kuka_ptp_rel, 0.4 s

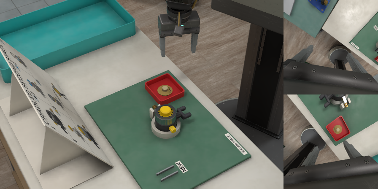R joints 124 20 -107 127 -67 23 152, 404 -129 153, 0 0 -100, 71 -70 0, 80. L joints 138 33 -133 94 -75 38 141, 532 343 239, 0 0 -100, 0 -100 0, 110. Torso joints 623. Camera 1307 438 1024, -56 -44 -70, -59 80 -3

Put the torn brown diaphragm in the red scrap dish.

END
